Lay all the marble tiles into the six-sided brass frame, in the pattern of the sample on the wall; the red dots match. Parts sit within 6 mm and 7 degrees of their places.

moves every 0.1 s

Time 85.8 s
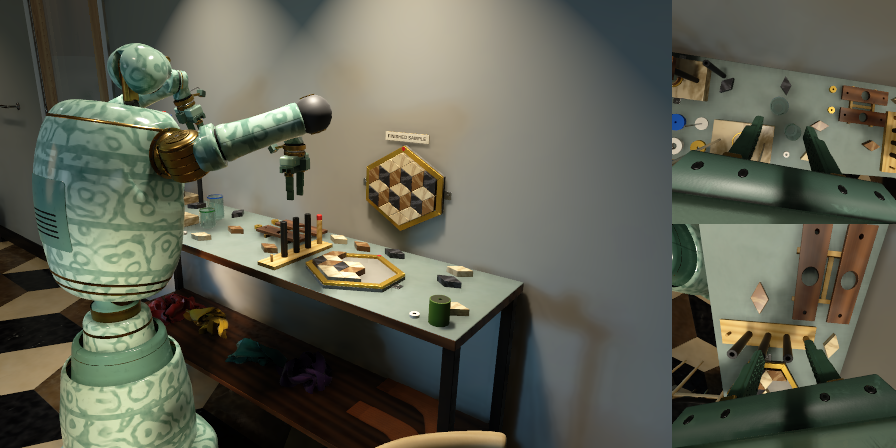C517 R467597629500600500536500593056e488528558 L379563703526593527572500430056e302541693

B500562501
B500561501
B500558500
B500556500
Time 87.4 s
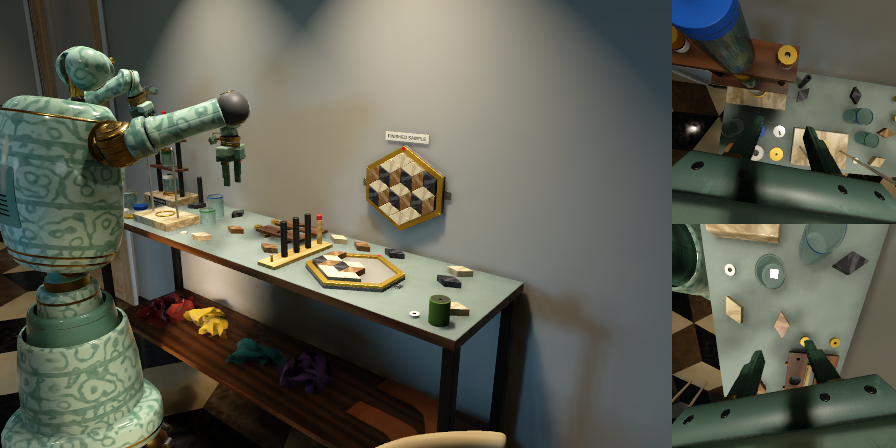C517 R412597674500600500535500593056e431528604 L324563747526593527572500431056e244541739

hold
hold
hold
hold
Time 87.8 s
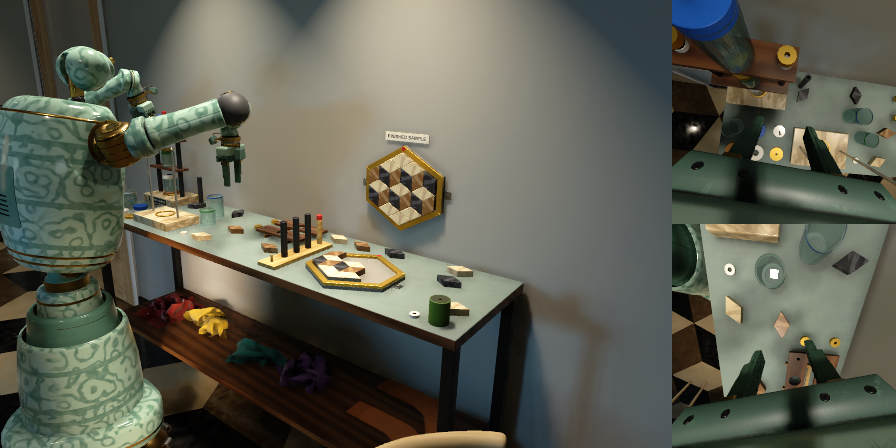C517 R413597674500600500536500593056e430528604 L324563747526593527572500431056e244541739

R498502506500496500500 L508496497
R498506514500492500500 L518493493
R498509520500490500500 L530497492
R496510525500489500500 L540506493
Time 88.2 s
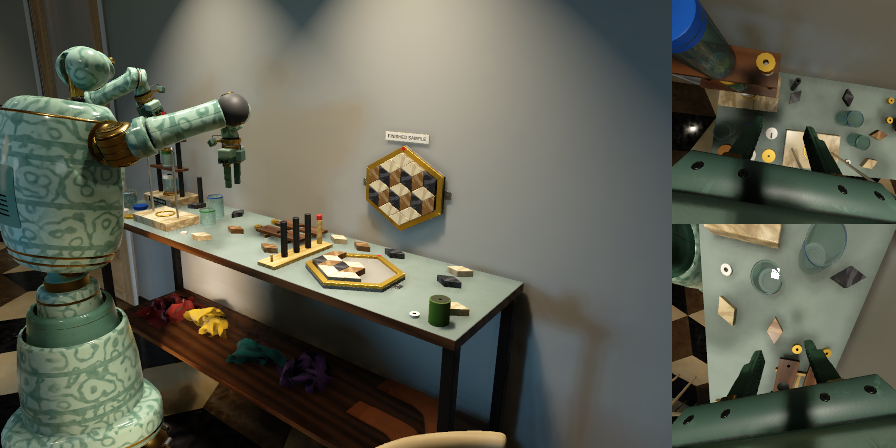C517 R412600681500600500524500597056e429529610 L334562744526593527572500431056e252539741

R495513529500487500500 L544516497
R495514531501486500500 L542526501
R495515533501486500500 L535536505
R495515533500486499500 L527542508
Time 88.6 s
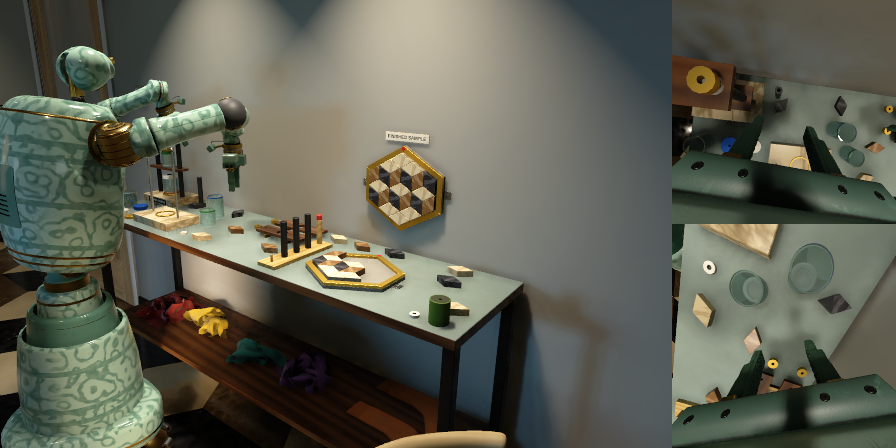C517 R409607695499600500503500600056e425533624 L352575746525593527572500431056e269545742

R494516534500486499500 L520546510
R494516533501486500500 L514549510
R495518532501486500500 L510550510
R495519532501486500500 L507551510
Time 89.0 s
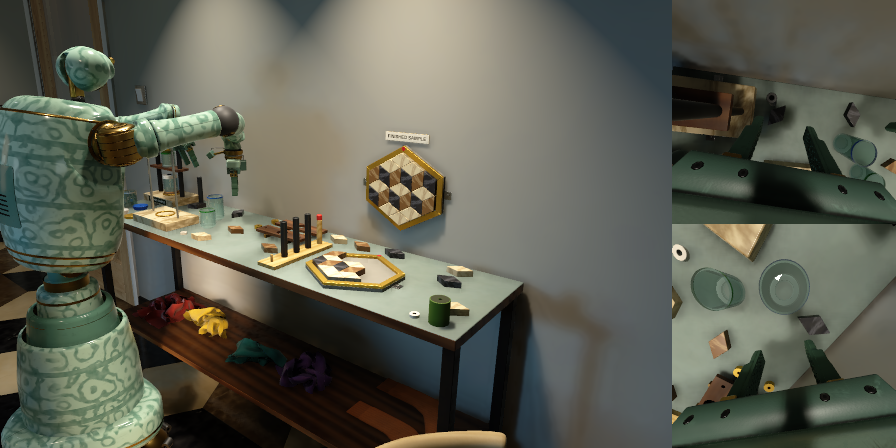C517 R407615710499600499481501598056e416539638 L358597750525593527572500431056e273559741

R495520530501486499500 L503552509
R496521526501486499500 L501551508
R497521521501486500500 L499548506
R498520517501487500500 L499544505
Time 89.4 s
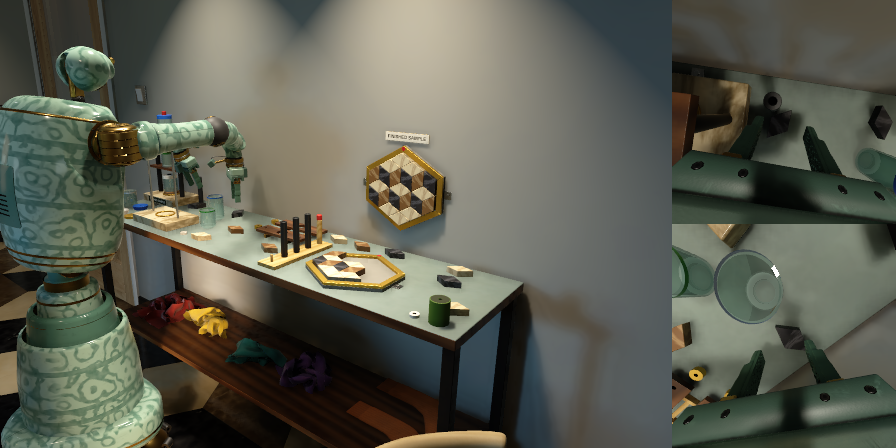C517 R405624721499600500460500592056e406549649 L359619753525593527572500431056e273572739

R499518512500488499500 L499535503
R499515506500489499500 L499523501
R499508502 L498512500
R500502500501498500500
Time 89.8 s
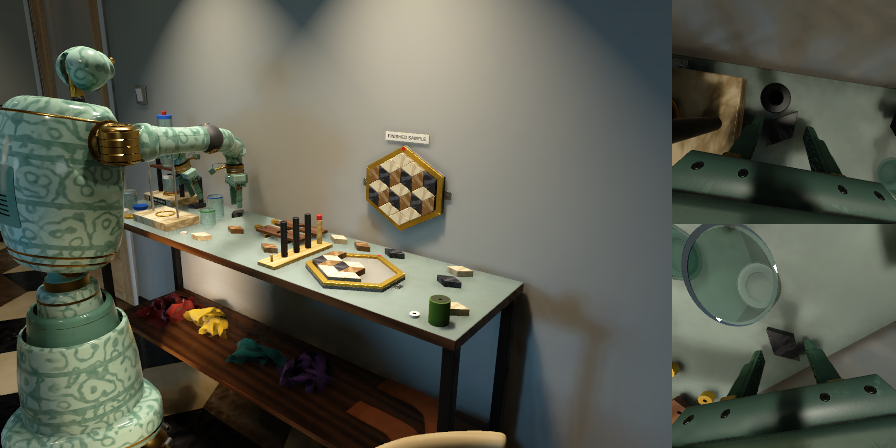C517 R405629723500600500449500586056e400555654 L358628754526593527572500431056e272578737

hold
hold
hold
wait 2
R501498500
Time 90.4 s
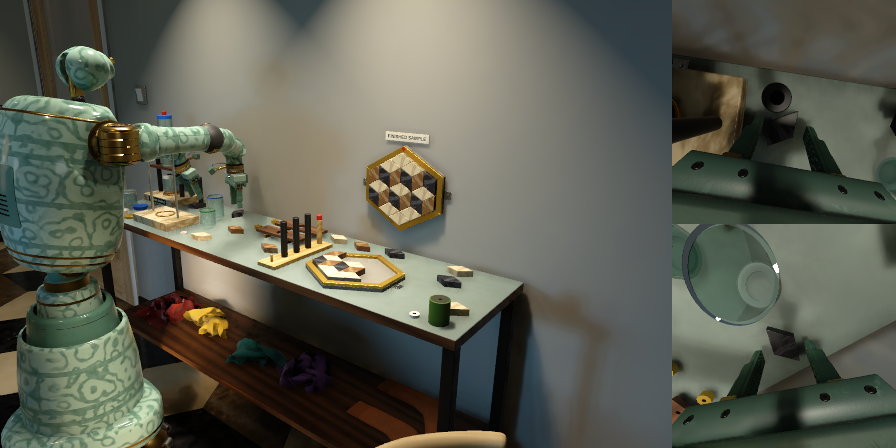C517 R405629723500600500449500586056e400554653 L358628754526593527572500431056e272578737

hold
L500500499
hold
hold
R499506499500499500500 L501505501500498500500
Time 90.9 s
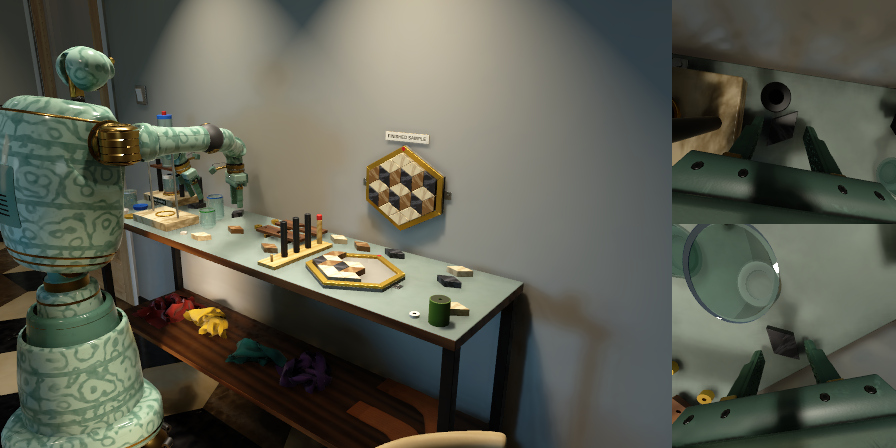C517 R405629723500600500449500586056e400554653 L358628754526593527572500431056e272578737

R499512498 L502511501500496499500
R500512499500499500500 L501513500
R500509500 L500510500500499500500
R500506500 L500506500
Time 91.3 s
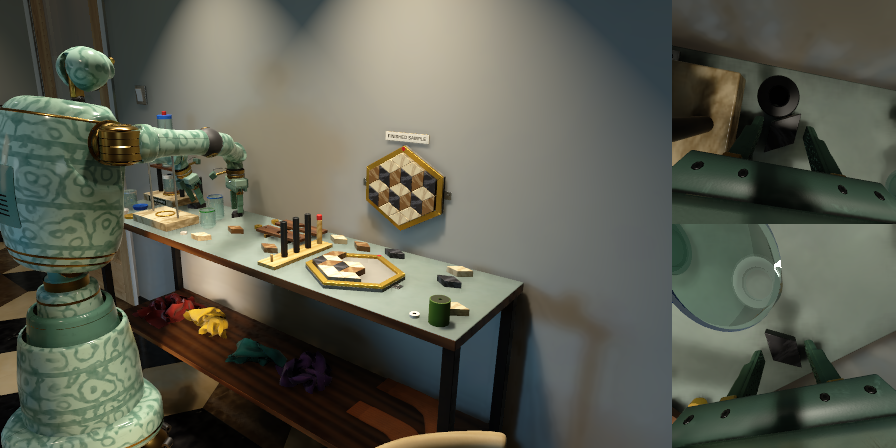C517 R405634723500600500448500585056e399558654 L359633755525593528575500433056e273580736

R500505499 L500504499
L500503499
R499501500
hold
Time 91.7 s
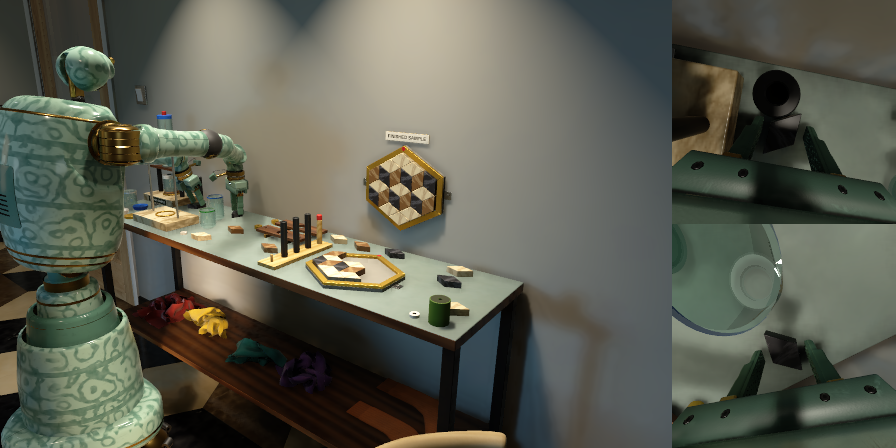C517 R405636723500600500447500585056e399559654 L359635754525593528575500433056e273581736

hold
R500499499500500499473 L500500500500500500473
hold
R500499499500500500500
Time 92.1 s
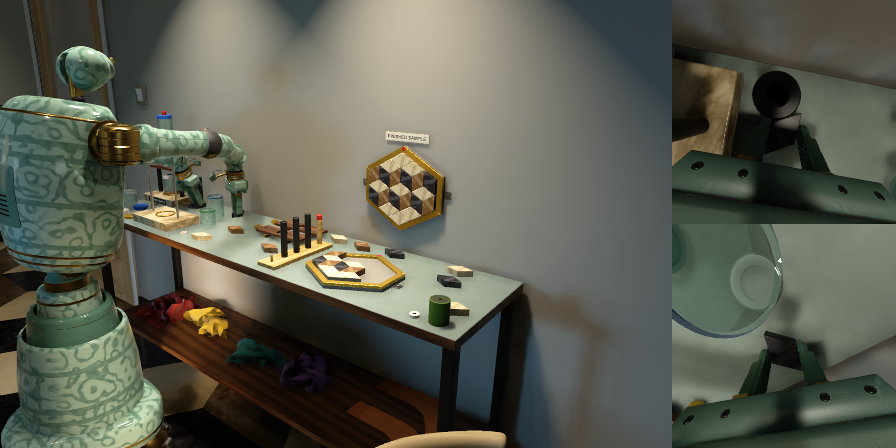C517 R405636723501600500447500585037e399559654 L359635754525593528575500433037e273581735

L499499499
R500498500 L499498499500499500500
R500490498 L499490499500496500500
R501480495 L500479497500492500490
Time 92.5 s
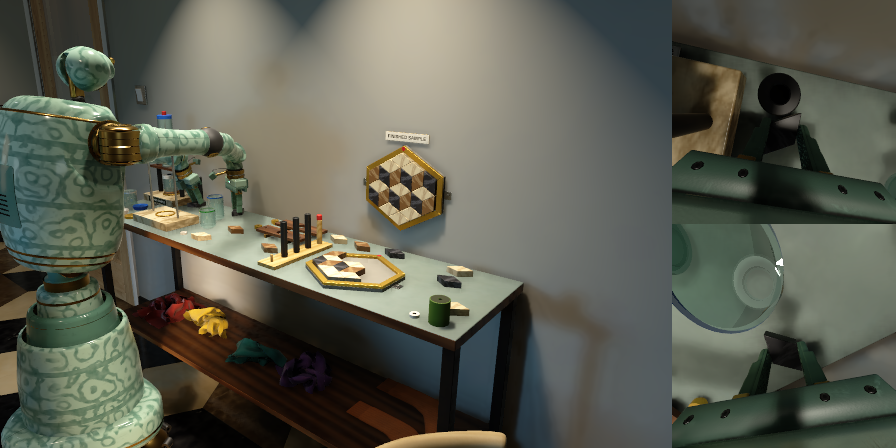C517 R405634723501600500447500585037e400557653 L359634754524593528576500435037e273580736

R503472488 L500467496500487500500
R505467481 L501458494500484500500
R508466474 L502453494500483500500
R510467469 L504450495500483500500
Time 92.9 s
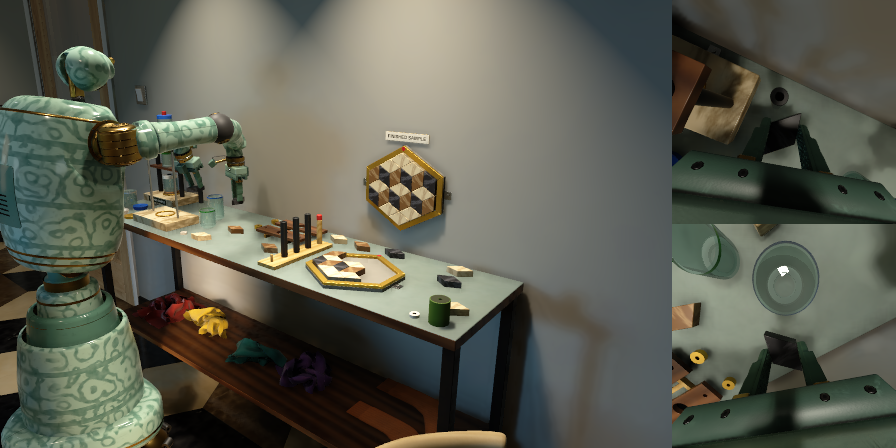C517 R408621715501600501447500585037e411546645 L359617752518593533589499454037e278572738

R511469464 L506450495500483500500
R511471462 L507451496500483501500
R512474461 L508452496500483501500
R513475459 L509451494500483500500
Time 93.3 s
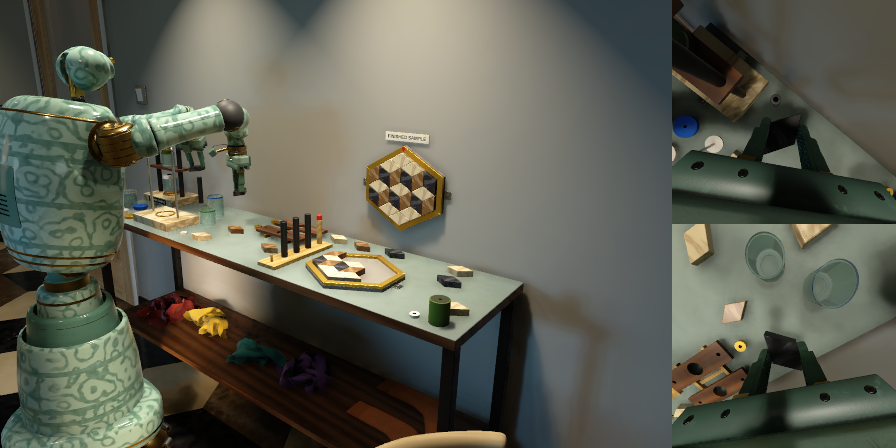C517 R413608699501600501447500585037e422535629 L362595751508593536598500479037e287556739

R513476458 L511452492500483500500
R513477458 L513453491500483500500
R513479457 L516454489500483500500
R513480458 L519457486500484500500
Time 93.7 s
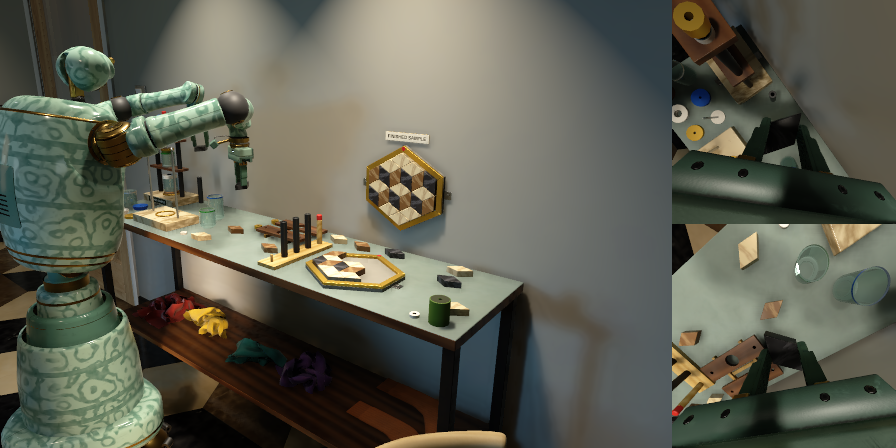C517 R419598679500600501447500585037e429528610 L370572746497593537600500508037e299537733

R512481462 L521464483501484499500
R511484466 L523473482501483499500
R508487473 L520486484501485500500
R506490480 L515496488500487500500
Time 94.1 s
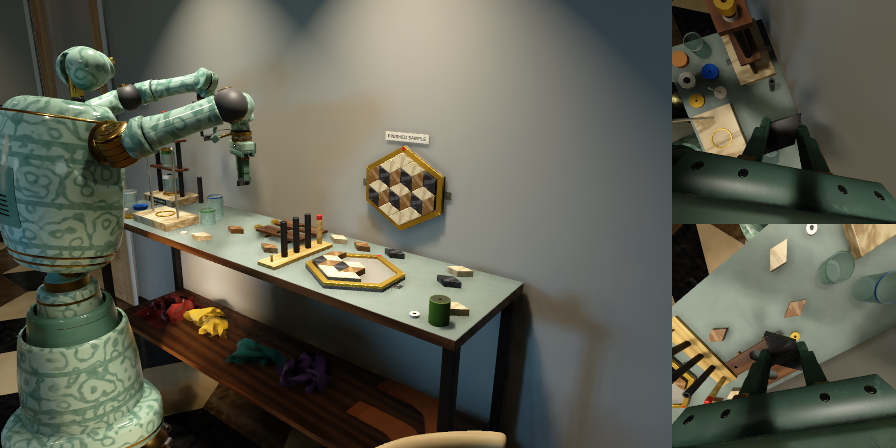C517 R424591666500600501448500585037e431525595 L379563739488593536595500532037e313526720

R503495489 L507500494500493499500
hold
L499500500500500500500
hold
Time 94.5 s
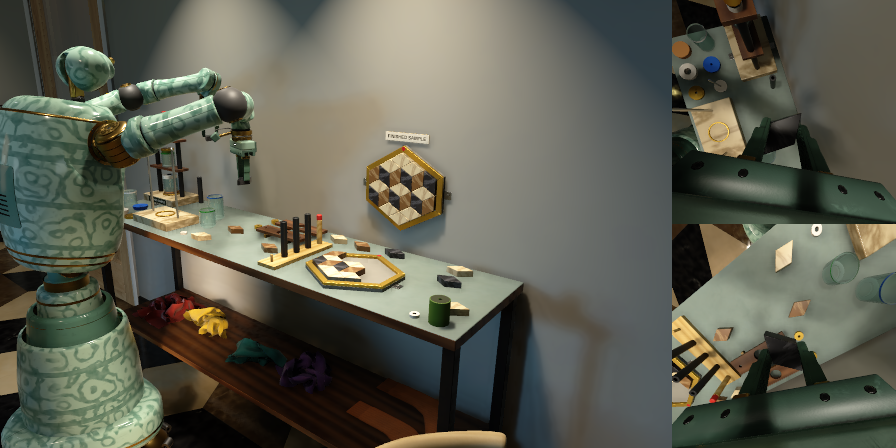C517 R424590664500600500447500585037e431524592 L380563738487593535593499536037e316526716

hold
hold
L499499500 B500497500
B500493500
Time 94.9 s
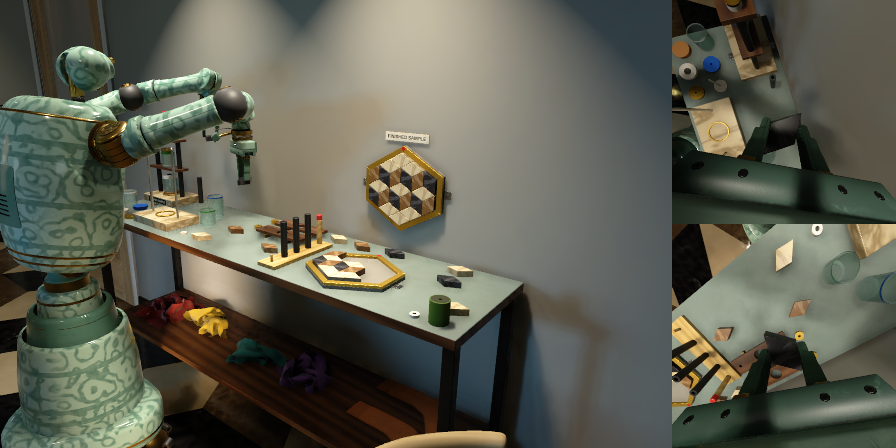C517 R425590664501600500448500585037e431524592 L381563738487593535593500536037e317526716

B500488500
B500483500
B500478500
B500474500
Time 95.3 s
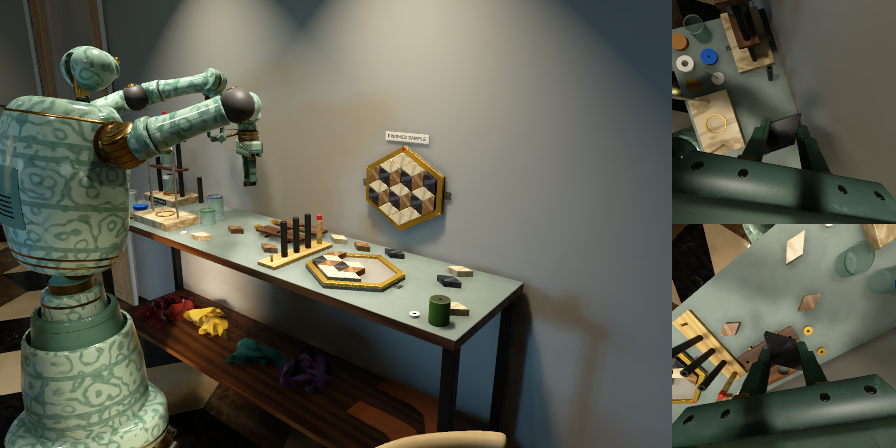C517 R432590658500600500448500585037e437524587 L387563733487593535593500536037e322526712

B500469500
B500465500
R500499499 B500461500
B500457499
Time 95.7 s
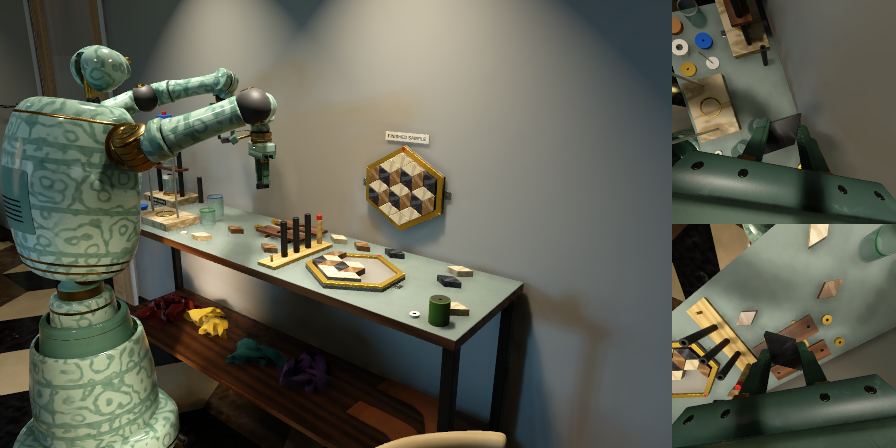C517 R444590648501600500448500585037e449524578 L400563722487593535593500536037e334526702

B500454499
B500451500
B500447500
B500446500
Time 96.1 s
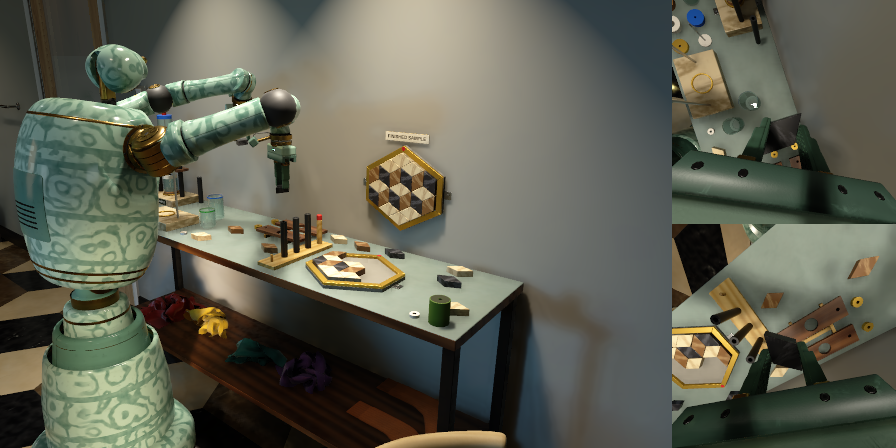C517 R459590635500600500448500585037e466524564 L415563710487593535593500536037e351526688

B500444499
B500441499
B500439500
B501439500
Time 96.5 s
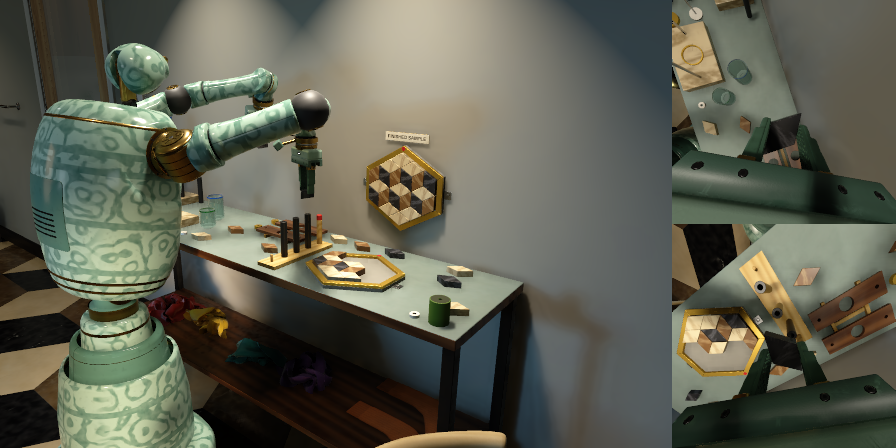C517 R482590617500600500448500585037e486524547 L439563691487593535594500535037e372526671

B501439499
B500438499
B500439500
B500439500
